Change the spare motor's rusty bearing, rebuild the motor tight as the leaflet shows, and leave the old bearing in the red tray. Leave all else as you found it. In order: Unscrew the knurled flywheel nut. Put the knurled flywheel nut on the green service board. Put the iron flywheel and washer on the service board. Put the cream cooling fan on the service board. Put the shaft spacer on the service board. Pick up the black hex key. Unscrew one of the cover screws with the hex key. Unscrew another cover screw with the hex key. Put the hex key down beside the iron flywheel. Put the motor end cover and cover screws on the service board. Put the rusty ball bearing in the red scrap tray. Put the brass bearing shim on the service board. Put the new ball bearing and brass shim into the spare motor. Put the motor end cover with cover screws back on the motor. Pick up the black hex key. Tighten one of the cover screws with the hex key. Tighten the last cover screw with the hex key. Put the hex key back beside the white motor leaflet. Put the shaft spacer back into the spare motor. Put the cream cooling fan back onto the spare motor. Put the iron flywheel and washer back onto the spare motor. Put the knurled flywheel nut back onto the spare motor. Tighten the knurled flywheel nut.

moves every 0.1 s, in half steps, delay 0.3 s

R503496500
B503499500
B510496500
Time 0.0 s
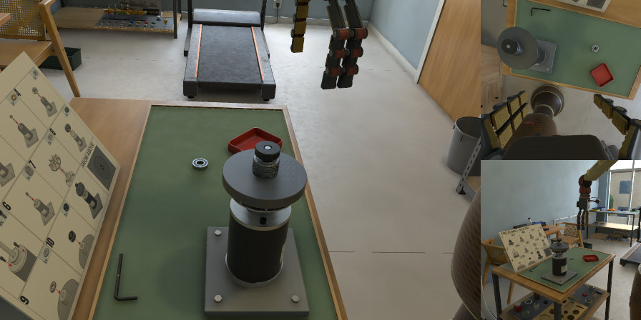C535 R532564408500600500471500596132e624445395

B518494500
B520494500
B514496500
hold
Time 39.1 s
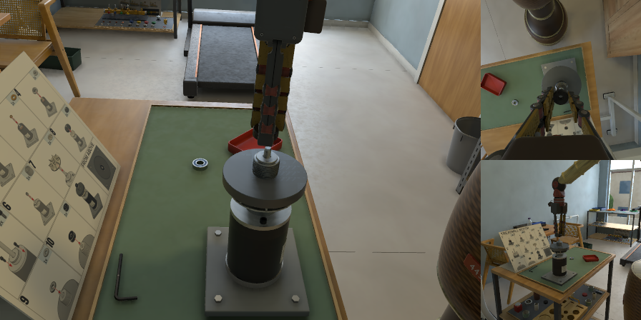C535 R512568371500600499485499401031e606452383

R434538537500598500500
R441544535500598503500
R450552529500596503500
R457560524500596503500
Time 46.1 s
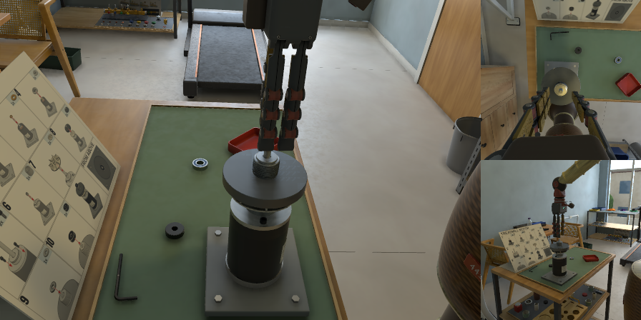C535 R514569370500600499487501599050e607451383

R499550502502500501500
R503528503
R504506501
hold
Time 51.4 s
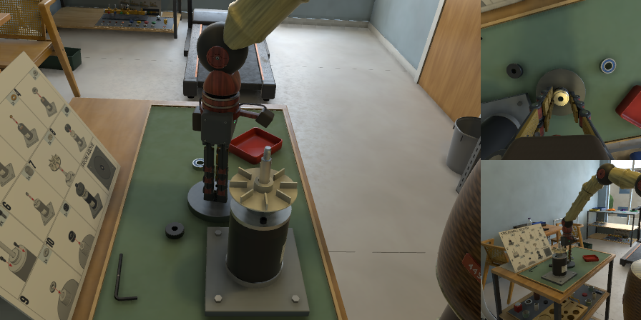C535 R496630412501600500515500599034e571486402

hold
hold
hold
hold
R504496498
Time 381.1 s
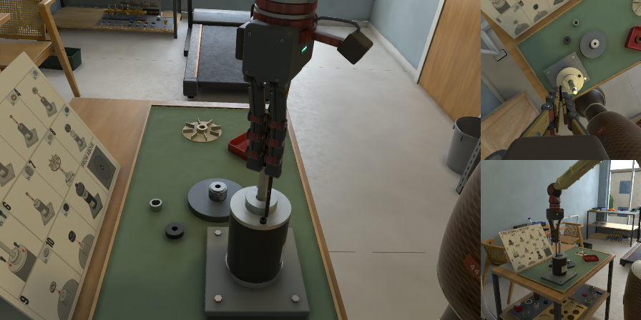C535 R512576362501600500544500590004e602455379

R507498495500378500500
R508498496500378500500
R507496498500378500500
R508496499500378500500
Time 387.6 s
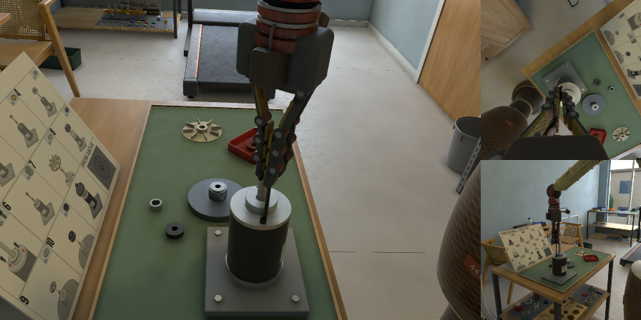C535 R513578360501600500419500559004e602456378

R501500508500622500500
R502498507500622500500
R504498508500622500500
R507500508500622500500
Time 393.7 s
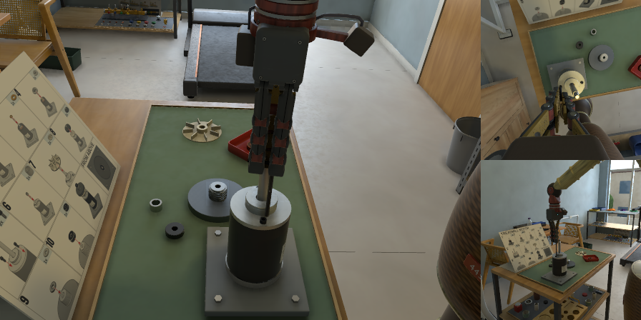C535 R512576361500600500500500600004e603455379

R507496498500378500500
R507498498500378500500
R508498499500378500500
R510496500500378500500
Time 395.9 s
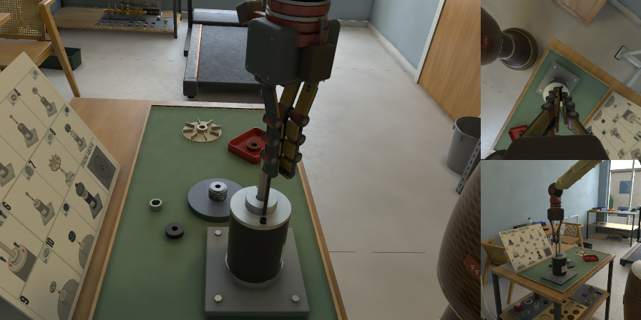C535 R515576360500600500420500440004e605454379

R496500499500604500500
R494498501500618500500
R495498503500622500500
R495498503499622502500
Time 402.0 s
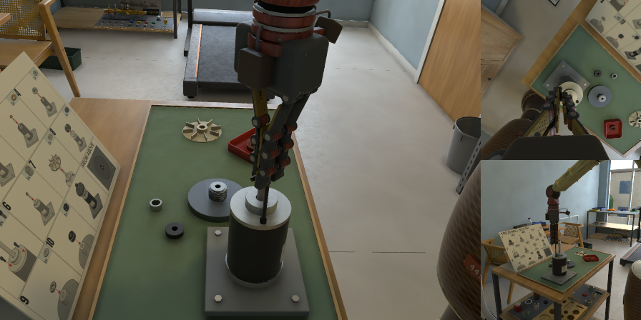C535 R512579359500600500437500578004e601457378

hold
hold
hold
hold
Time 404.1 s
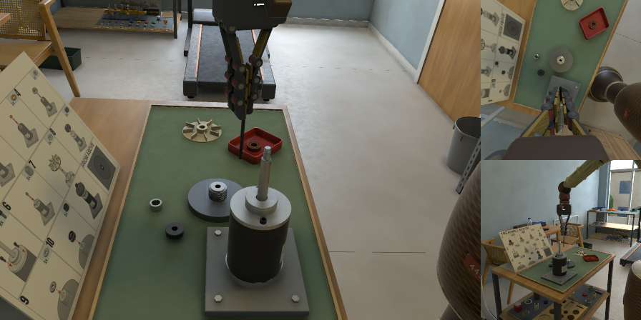C535 R504573393500600499592501540004e598457391

R491554549502596501500
R493552543502590501500
R493548538499578502500
R496542525500550503500
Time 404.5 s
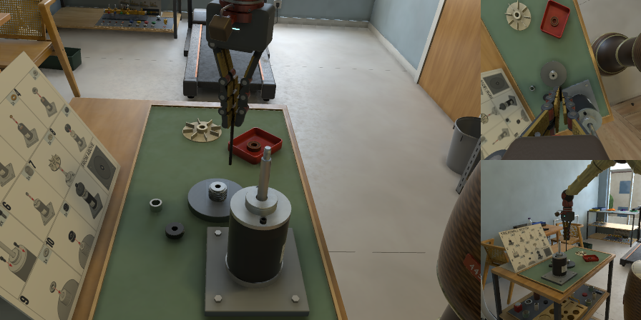C535 R502585405500600499595500470004e591463396

R500536513502524501500
R503518503
hold
hold
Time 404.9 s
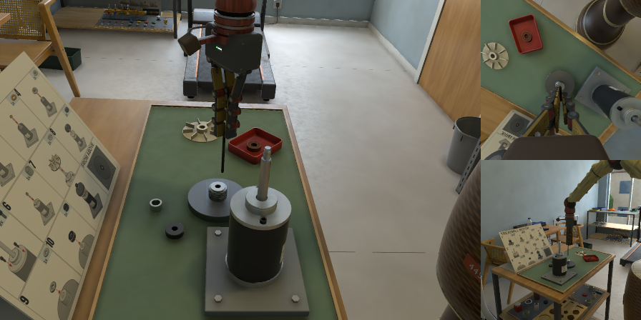C535 R499598414500600499559499419004e586469401

hold
hold
hold
hold
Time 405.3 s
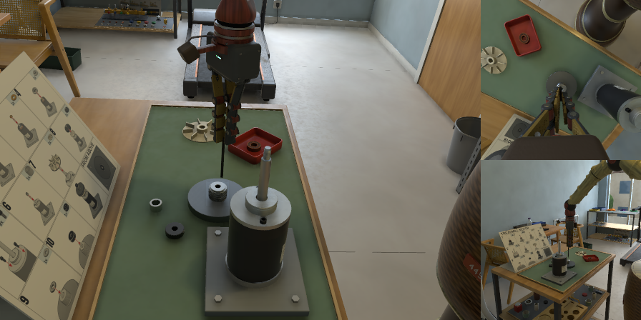C535 R499601415499600500556500417004e585470401

hold
hold
R502496494
hold
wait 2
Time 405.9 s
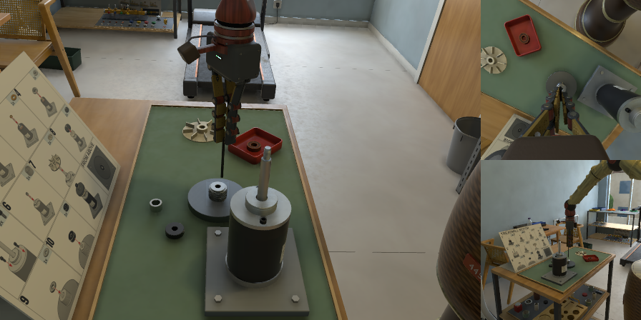C535 R499601415500600500556500417004e585470401

R498506496500502500500
R493516492
R495520493
R497516497
R501514498
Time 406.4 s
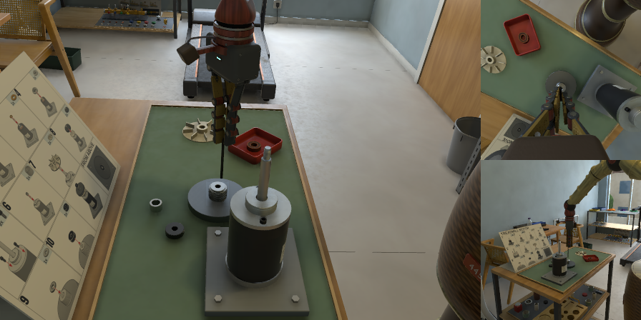C535 R499601414500600500556500417004e584470401

R503512500
R504506498
hold
hold
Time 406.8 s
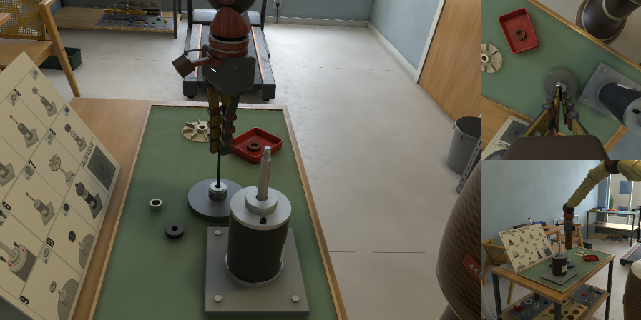C535 R498606413500600500556500417004e581473401

hold
R503510500
R502524501
R503532500
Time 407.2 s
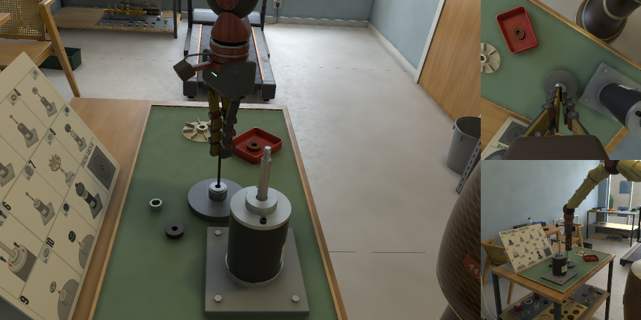C535 R498607413500600500556500417004e581473401

R503528500
R504522498
R503512500
R503504500
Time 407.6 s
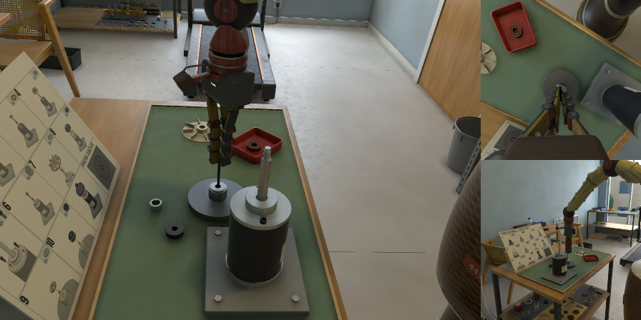C535 R498612413500600500556500417004e579476401

hold
R504498498
hold
hold
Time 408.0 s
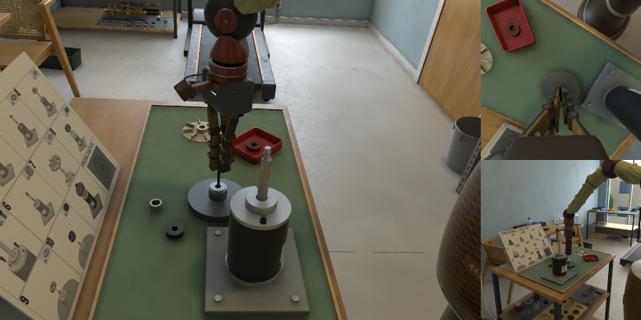C535 R498616414500600500556500417004e578478402

hold
R503496500500500500524
hold
hold
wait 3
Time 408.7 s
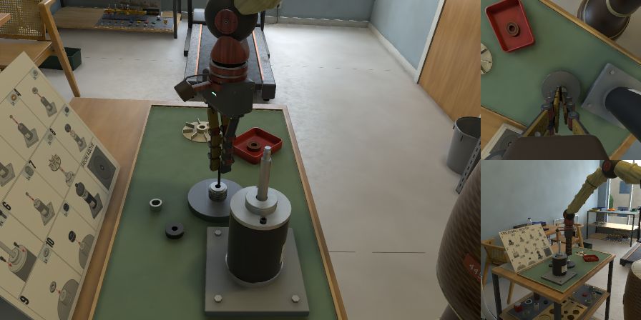C535 R498616414500600500556500417007e578478402

hold
hold
hold
hold
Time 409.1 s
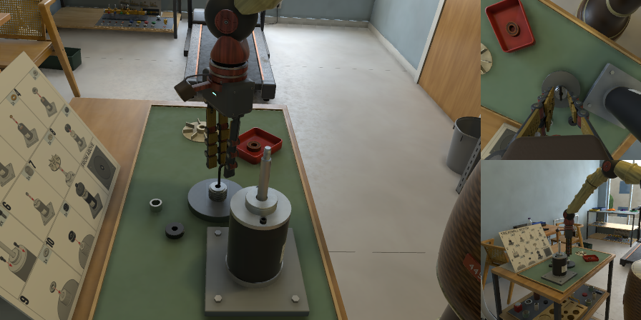C535 R498616414500600500556500417030e578478402

R504496498491500514500
R506494499481500526500
R509490502475500537500
R510490503472500541500
R509492505473500543500
R506494505473500543500
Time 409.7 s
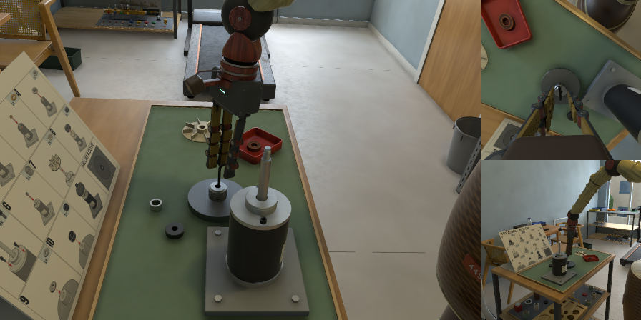C535 R498616413491599493556499417030e581476404

R505496504473500543500
R506496505472500544500
R509498505471500546500
R509500505471502546500
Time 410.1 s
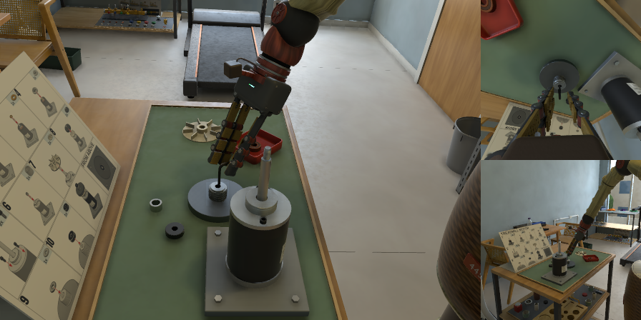C535 R500616414460587472556500417030e592475410

R506502505471502546500
R503502503471500546500
R503504503472500544500
R503504503472500544500
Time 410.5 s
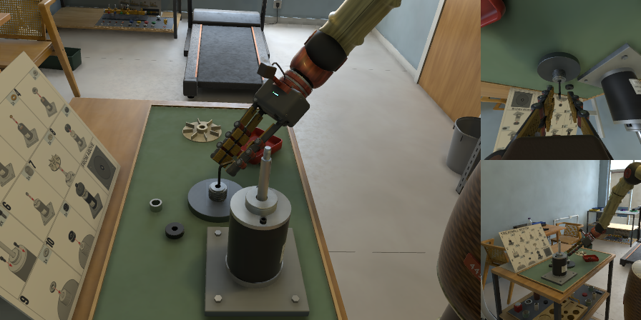C535 R501616415439567458556499417030e601486416

R504504501471502546500
R503506500471502546500
R503504500474502538500
R504502498482500529500
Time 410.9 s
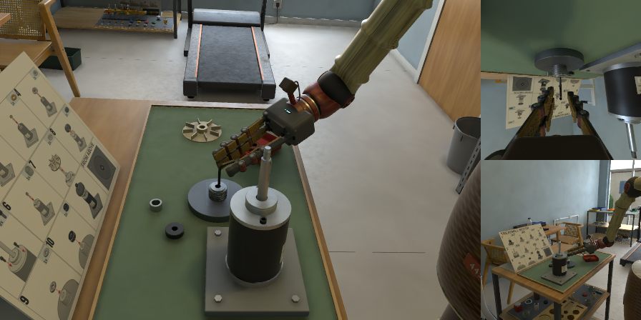C535 R501617416423535447556500417030e600503424

R504498498491500518500
Re501530498
hold
hold
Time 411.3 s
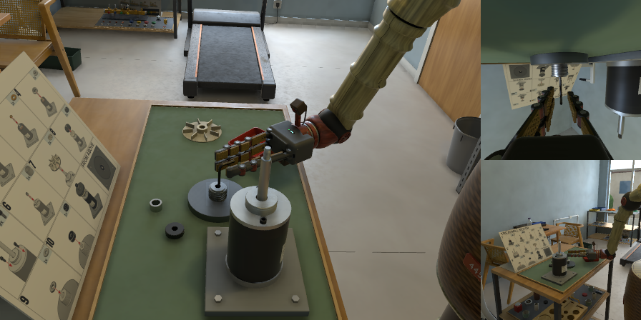C535 R501619416417502444556500417030e596521430

hold
hold
hold
R503496500
hold
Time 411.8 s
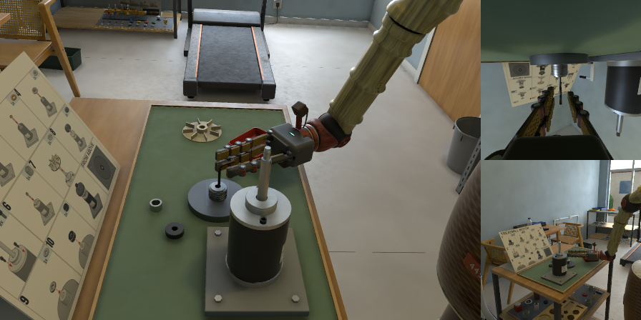C535 R502619416417500444556500417030e596524430

hold
R501496498499500502470
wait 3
R504496498
hold
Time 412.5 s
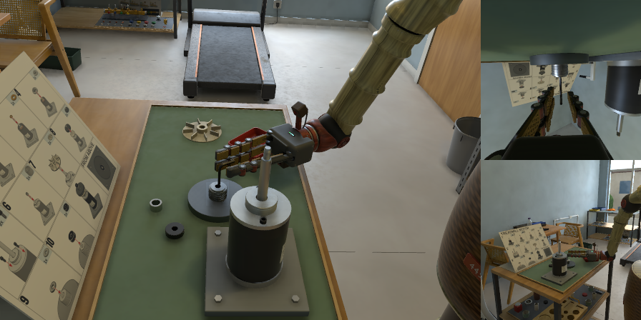C535 R502619416417500444556500417030e596524430

hold
hold
hold
hold
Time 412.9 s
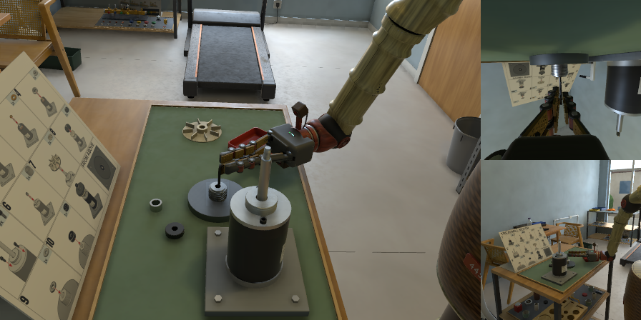C535 R502619416417500444556500417005e596524430

hold
hold
R503468500
R503438500
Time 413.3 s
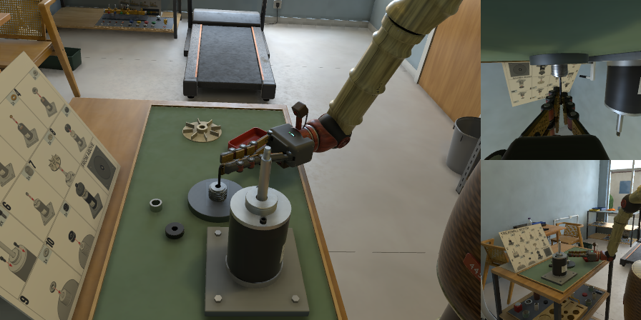C535 R502619416417500444556500417004e596524430

R501414498
R501412493501500498500
R493428487506498489500
R486454476515498479500
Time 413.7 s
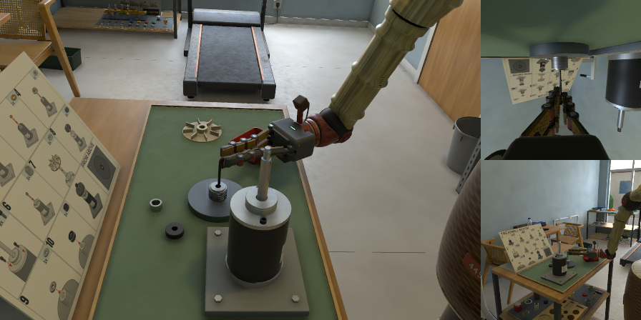C535 R502613416417500445555500417003e597519429

R479476465522498466500
R476488457527500457500
R474494453531500453500
R474494453532500454500
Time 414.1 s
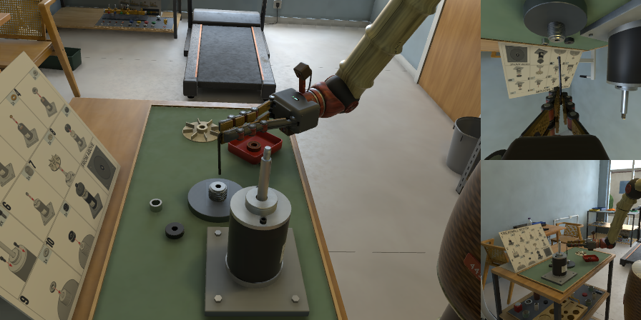C535 R501600414417506445555500417003e602503423

R474494456532498454500
R474496456531498453500
R476498457531500453500
R476500457531500455500
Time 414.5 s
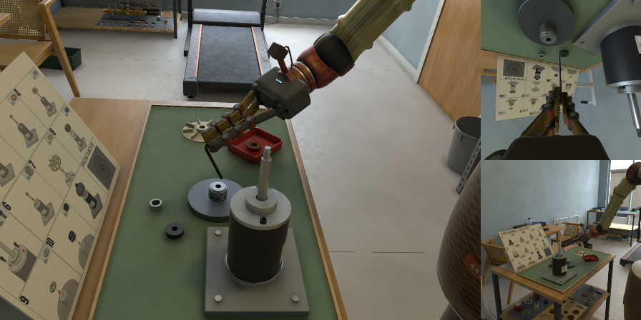C535 R494599404426546450556499417003e605485412

R471504453530490463500
R467510445531480468500
R462520436533464475500
R455530425537448483500
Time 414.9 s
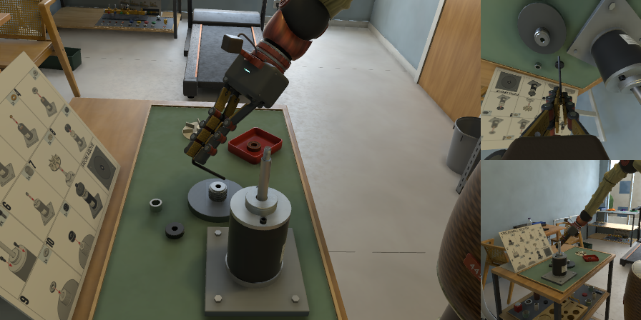C535 R489599396445574462556499417003e598472403

R452538420537438489500
R450542419538436495500
R450542421538436500500
R450542421539436506500
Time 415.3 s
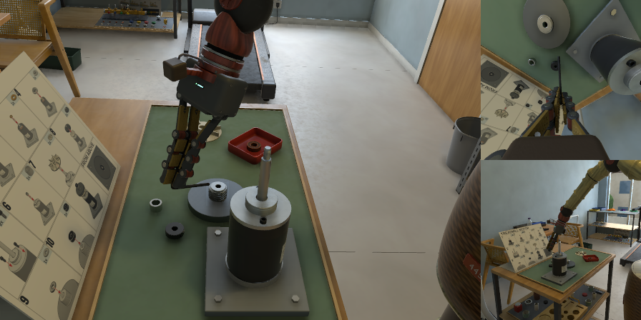C535 R479604381471593476576506435003e581473394

R455542428535438510500
R462546439533442514500
R474550456521458512500
R485554475509480508500
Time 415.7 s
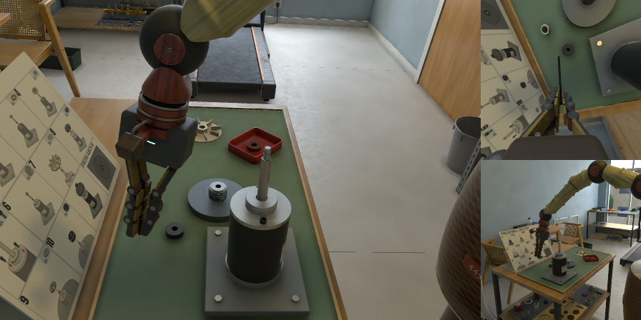C535 R468613364481598492597517480003e568486380

R493554489
R500554497
R502542501
R503528503
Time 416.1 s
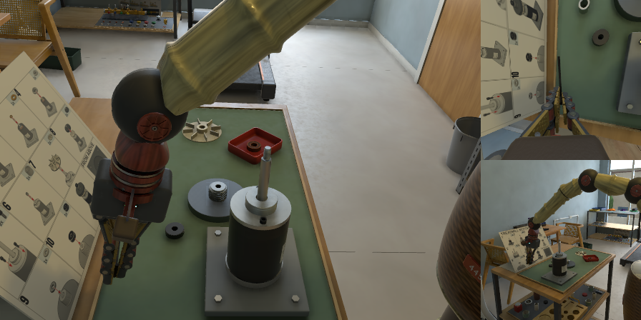C535 R461624354476597502596524513003e563496370

R502510501
hold
hold
R502498501
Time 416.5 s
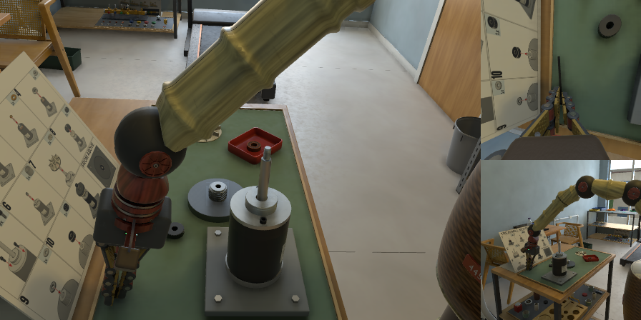C535 R461634353475597502596524513003e560502370

R503496503500500500516
hold
hold
hold
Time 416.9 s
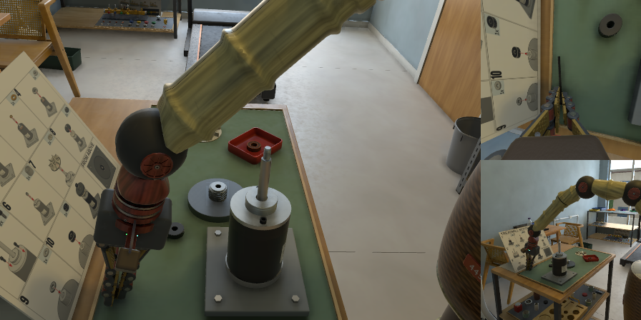C535 R461634353475597502596525513003e560503369

hold
hold
hold
hold
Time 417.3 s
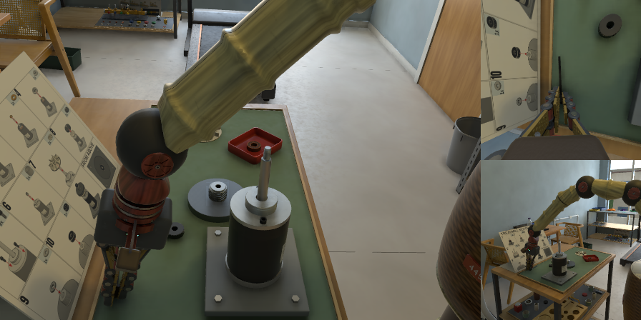C535 R461634353475597502596525513005e560502370

R502494501500500497522
R506494502499500486500
R510494503497500475500
R515494504496498466500
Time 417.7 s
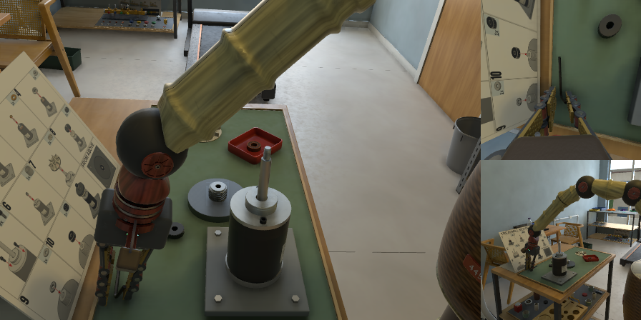C535 R461634353475597502596525513022e560502370

R515494504498498468500
R512494504498500480500
hold
hold
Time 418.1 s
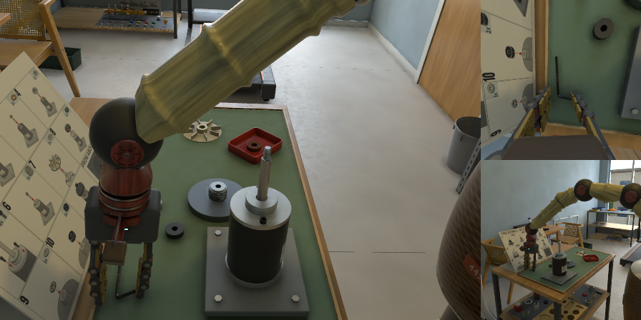C535 R462634354491600500599509514044e556507370

hold
hold
hold
R500498500
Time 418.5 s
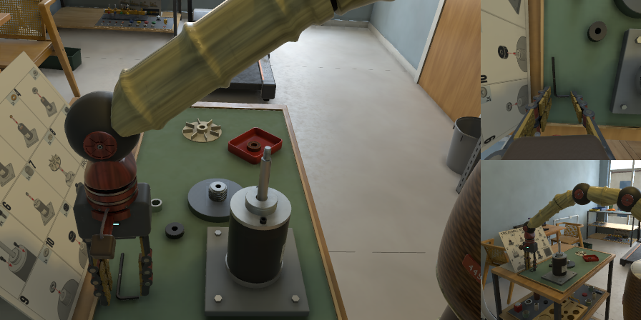C535 R464633354499600500599501514044e554510371

R500498503
hold
hold
hold
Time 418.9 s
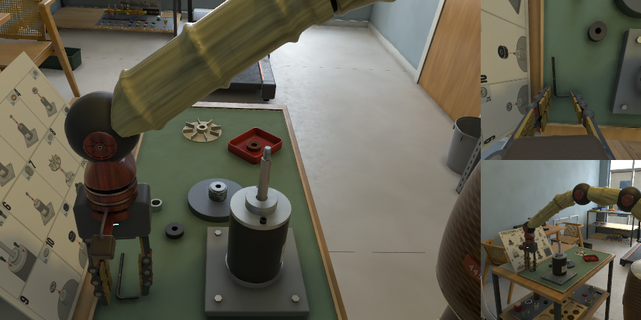C535 R463633354500600500599501514044e554511371

R502480510500496500492
R504466524500488500500
R505466551500462500500
R510482580500438500500
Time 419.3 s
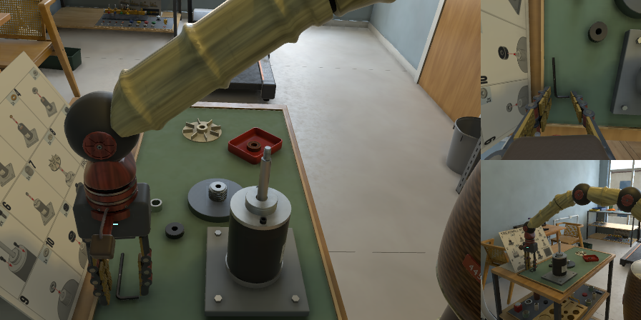C535 R463634354499600500599501514044e554511371

R509492603500424500500
R508494612501418498500
R509496613501414498500
R510494611502414501500
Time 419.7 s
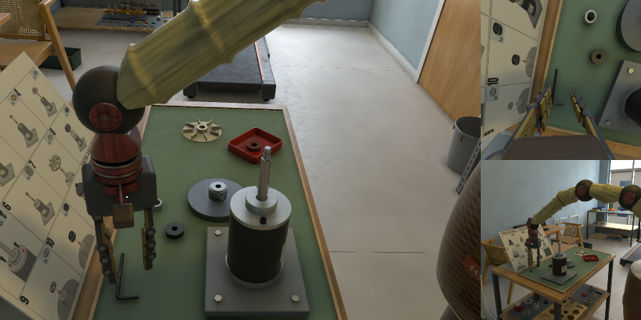C535 R464629364499600500592501539039e555506377

R511494607502418501500
R510494598502424501500
R506496575503442500500
R505496548503462500500
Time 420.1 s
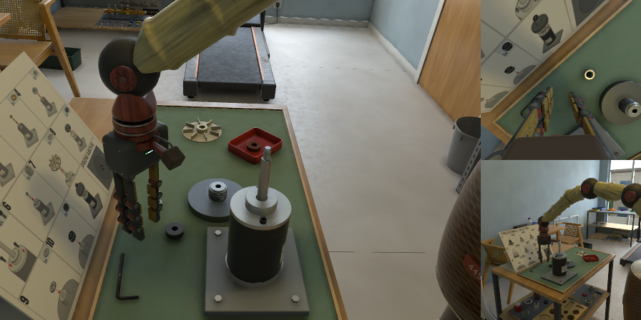C535 R465628388500600499552501585036e556503389

R504496521503482500500
hold
R503496497500500500500
hold
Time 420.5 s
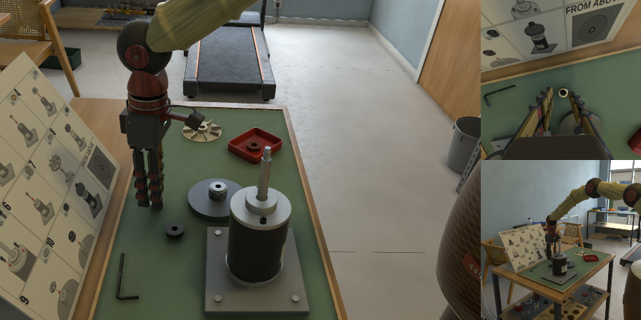C535 R466628405500600499511501599036e557503398

R503496500
hold
hold
hold
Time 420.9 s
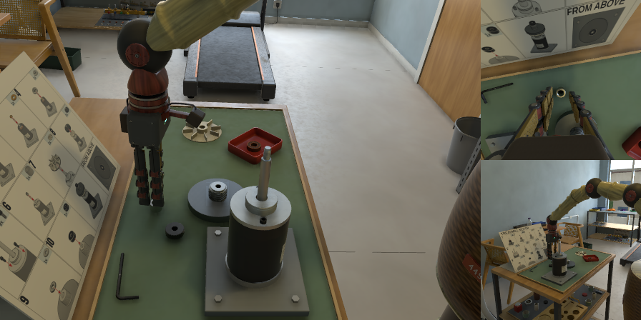C535 R466628405500600499509501600036e556503398

hold
hold
R504494498
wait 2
R503496497
hold
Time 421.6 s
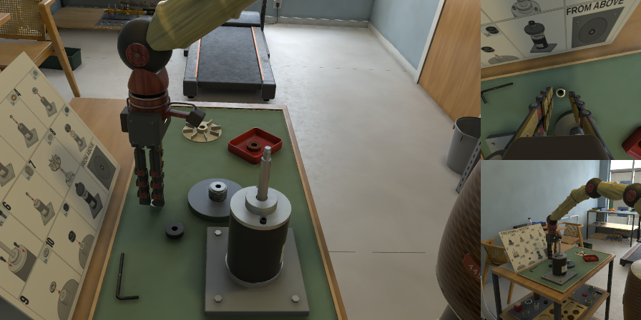C535 R466628406500600499509501600036e557503398

R504498498
R503510500
R501524498
R501532498
R503528497
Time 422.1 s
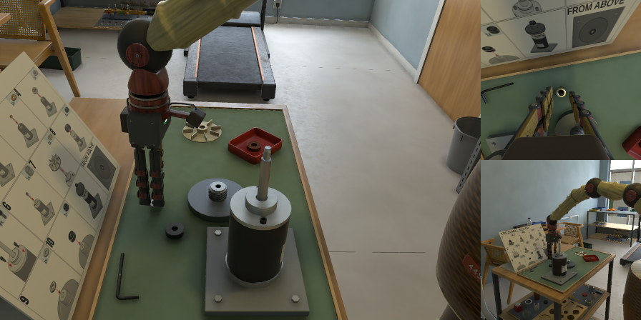C535 R466628405500600499509501600036e557503398

R504512498502500501500
R504500498
hold
R503496500500500500483
